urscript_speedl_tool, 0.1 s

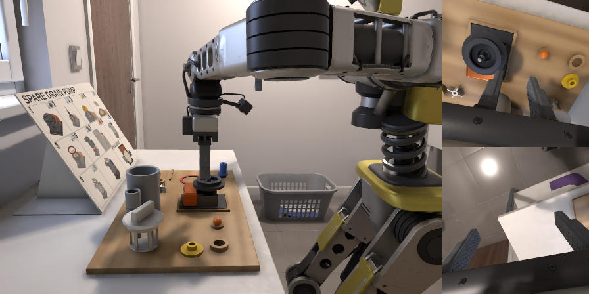R 132 70 1111, 0 100 0, -9 0 -100, 110. L -30 215 624, 0 100 0, 6 0 -100, 36. Base. Camera 1130, 1 26 97, 100 -2 0

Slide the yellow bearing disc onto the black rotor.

speedl(in_tool([0.000, 0.000, 0.000, 0.00, 0.00, 0.00]), a=5) # right
rq_move(0) # right
speedl(in_tool([-0.047, 0.234, 0.079, 0.00, 0.00, 0.00]), a=5) # left
rq_move(172) # left
set_base([0.000, 0.000, 0.00])
